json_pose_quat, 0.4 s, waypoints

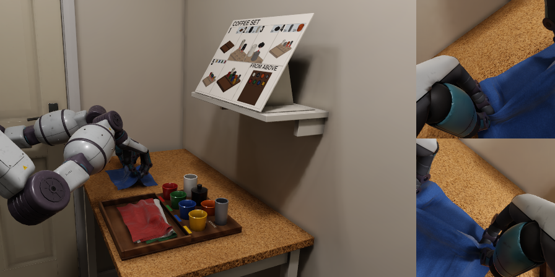R 704 8 55, -1 0 -100, 100 2 -1, 0, tips 24 63 147, 30 82 154, 6 78 154. L 730 189 35, -1 0 -100, -99 15 1, 0, tips 17 -58 151, 29 -73 155, 6 -83 153. Base. Camera 190 -1264 570, 55 80 -26, 83 -56 4
{"right": {"position": [0.704, 0.008, 0.055], "rotation": [0.006, -0.701, -0.713, 0.003], "gripper": 0.000, "thumb": [0.024, 0.063, 0.147], "index": [0.030, 0.082, 0.154], "middle": [0.006, 0.078, 0.154]}, "left": {"position": [0.730, 0.189, 0.035], "rotation": [0.005, 0.652, -0.758, -0.004], "gripper": 0.000, "thumb": [0.017, -0.058, 0.151], "index": [0.029, -0.073, 0.155], "middle": [0.006, -0.083, 0.153]}, "base": [0.000, 0.000, 0.000]}

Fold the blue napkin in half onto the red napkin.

{"right": {"thumb": [0.024, 0.074, 0.142], "index": [0.030, 0.066, 0.149], "middle": [0.006, 0.072, 0.151]}, "left": {"position": [0.730, 0.189, 0.050], "rotation": [0.006, 0.652, -0.758, -0.004], "thumb": [0.025, -0.083, 0.140], "index": [0.029, -0.051, 0.147], "middle": [0.006, -0.079, 0.152]}}
